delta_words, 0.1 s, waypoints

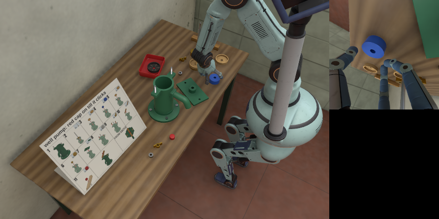R 233 1126 1087, 26 87 42, -86 1 52, 42, tips 0 -72 147, 7 3 146, -7 4 146. Base. Camera 1897, 0 80 60, 100 0 0

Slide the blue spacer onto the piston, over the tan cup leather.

R right 5 down 10 close 1t500497500i498500500m502500499 B500500500
